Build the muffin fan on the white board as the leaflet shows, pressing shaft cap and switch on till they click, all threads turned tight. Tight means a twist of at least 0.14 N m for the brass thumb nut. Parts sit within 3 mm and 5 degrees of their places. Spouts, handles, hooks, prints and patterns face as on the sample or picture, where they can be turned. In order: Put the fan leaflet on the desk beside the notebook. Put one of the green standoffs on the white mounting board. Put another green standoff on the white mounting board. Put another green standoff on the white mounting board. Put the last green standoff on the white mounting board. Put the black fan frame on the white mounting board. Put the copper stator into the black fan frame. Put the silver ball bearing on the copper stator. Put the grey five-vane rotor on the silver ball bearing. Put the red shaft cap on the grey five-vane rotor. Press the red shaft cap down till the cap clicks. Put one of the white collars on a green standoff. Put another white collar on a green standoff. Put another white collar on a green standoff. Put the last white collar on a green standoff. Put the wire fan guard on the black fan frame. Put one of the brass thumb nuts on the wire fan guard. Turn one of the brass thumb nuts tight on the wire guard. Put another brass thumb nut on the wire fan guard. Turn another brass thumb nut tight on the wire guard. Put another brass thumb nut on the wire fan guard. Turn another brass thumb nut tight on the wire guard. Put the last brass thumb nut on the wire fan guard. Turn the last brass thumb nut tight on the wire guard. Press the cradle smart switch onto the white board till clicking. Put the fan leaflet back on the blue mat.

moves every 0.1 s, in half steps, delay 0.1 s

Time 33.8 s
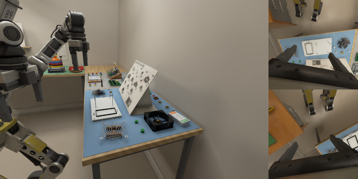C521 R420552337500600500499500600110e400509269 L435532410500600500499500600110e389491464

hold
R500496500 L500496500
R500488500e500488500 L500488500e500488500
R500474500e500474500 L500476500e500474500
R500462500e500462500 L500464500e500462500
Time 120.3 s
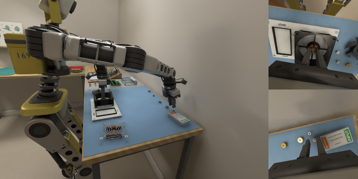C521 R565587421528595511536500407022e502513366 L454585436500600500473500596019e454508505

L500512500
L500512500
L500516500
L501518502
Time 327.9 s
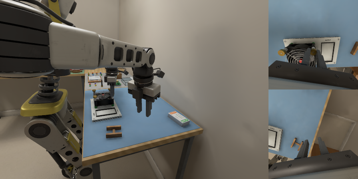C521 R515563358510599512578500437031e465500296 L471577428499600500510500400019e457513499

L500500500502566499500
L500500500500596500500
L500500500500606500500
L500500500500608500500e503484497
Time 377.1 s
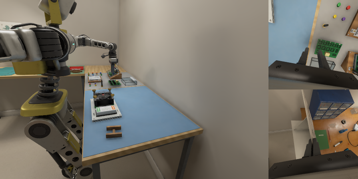C521 R468534231487581443412464470003e410506288 L455563522500600500464500593031e386500539

R609488541504502488500e579496492
R607488541504502488500e580494496
R606490539503500486500e578494501
R606490539503500486500e584494505
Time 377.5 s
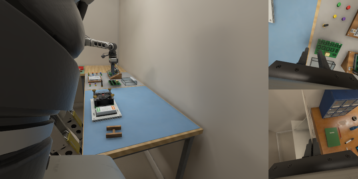C521 R492532240494584446408474470003e427506286 L455563522500600500464500593031e386499539

R609488541505502485500
R607488546505502485500
R602486552505502485500
R597484558505502485500
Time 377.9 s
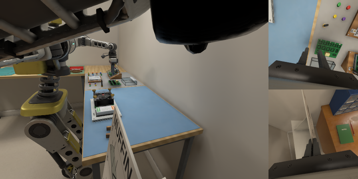C521 R515531248502586449406485471003e445504288 L455563522500600500464500593031e386500539

R591482567506502487500
R582480577504502490500
R573480585503500492500
R562478590
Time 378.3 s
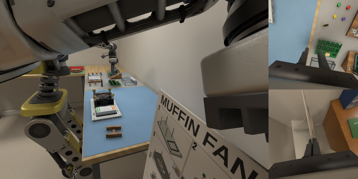C521 R535527262509588453404495472003e461501293 L455563522500600500464500593031e386500539

R551478596
R541476602499500498500e544484534
R533476605
R523476607
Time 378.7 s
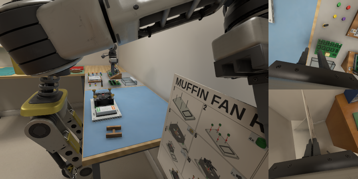C521 R547523282511588453404497472003e473499301 L455563522500600500464500593031e386500539

R518478609
R509480608
R501482611e531480535
R493484613e521462530
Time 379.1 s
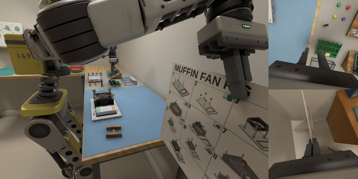C521 R551518305511587453404497472003e481496308 L455563522500600500464500593031e386500539

R486484611e517448532
R478486608e513448532
R471488606e511450534
R462490604e509454533
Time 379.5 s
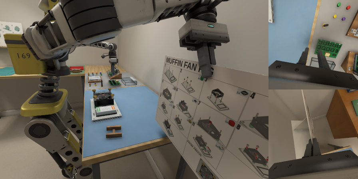C521 R549516329511587453404497472003e485487315 L455563522500600500464500593031e386500539

R456492601e508456536
R452494601e509460538
R450494602e507456545
R448494601e503448551
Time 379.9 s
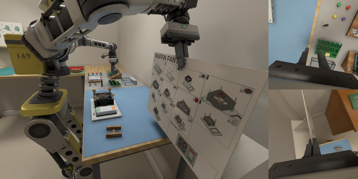C521 R539514354511587453404497472003e488475326 L455563522500600500464500593031e386499539

R447494599e498440559
R447494599e493436568
R447496599e492444572
R448496601e497460574
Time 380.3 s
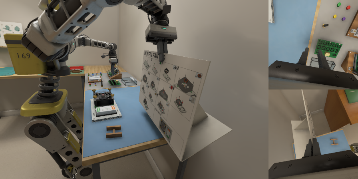C521 R529513372511588453404497472003e488466336 L455563522500600500464500593031e386500539

R449496598e493462580
R449494600e490466584
R447494599e484468588
R448496601e478472591
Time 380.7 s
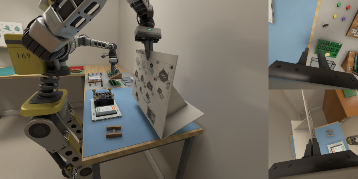C521 R518513394511587453404497472003e487457353 L455563522500600500464500593031e386499539

R449496598e480484590
R447494599e472486591
R447496599e464488594
R449494598e464498592
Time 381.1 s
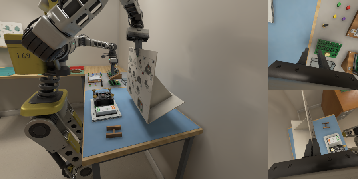C521 R507512415511588453404497472003e482453373 L455563522500600500464500593031e386500539

R449496598
R449496598
R449498598
R453514588
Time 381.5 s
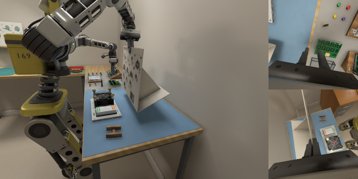C521 R496511437511587453404497472003e475455393 L455563522500600500464500593031e386500539

R461534574
R475560546
R489576522
R498568505
